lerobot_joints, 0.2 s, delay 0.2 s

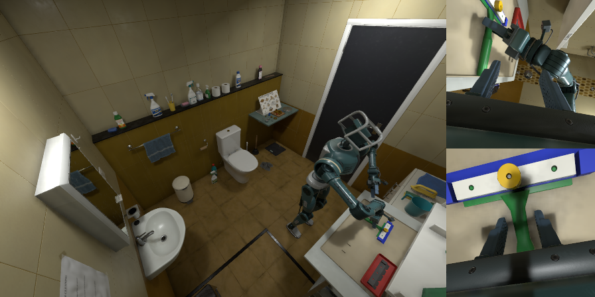R joints 81 21 -113 100 -126 65 89, 465 -52 20, 34 1 -94, 6 -100 1, 42. L joints 13 68 -54 134 14 -4 115, 347 85 153, 50 -83 -23, 2 -26 97, 60. Torso joints 509. Base. Camera 318 -1263 1374, -64 40 -66, 57 82 -7
{"right_j1.pos": 81.0, "right_j2.pos": 21.1, "right_j3.pos": -112.5, "right_j4.pos": 99.6, "right_j5.pos": -125.6, "right_j6.pos": 64.9, "right_j7.pos": 88.6, "right_grip.pos": 39, "left_j1.pos": 12.7, "left_j2.pos": 67.7, "left_j3.pos": -54.0, "left_j4.pos": 134.4, "left_j5.pos": 14.3, "left_j6.pos": -4.4, "left_j7.pos": 115.4, "left_grip.pos": 55, "t1.pos": 508.8, "forward.pos": 0.0, "left.pos": 0.0, "turn_left.pos": 0.0}

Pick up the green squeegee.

{"right_j1.pos": 80.9, "right_j2.pos": 21.1, "right_j3.pos": -112.4, "right_j4.pos": 99.6, "right_j5.pos": -125.6, "right_j6.pos": 65.1, "right_j7.pos": 89.0, "right_grip.pos": 2, "left_j1.pos": 12.7, "left_j2.pos": 67.6, "left_j3.pos": -54.0, "left_j4.pos": 134.4, "left_j5.pos": 14.3, "left_j6.pos": -4.5, "left_j7.pos": 115.4, "left_grip.pos": 55, "t1.pos": 508.8, "forward.pos": 0.0, "left.pos": 0.0, "turn_left.pos": 0.0}
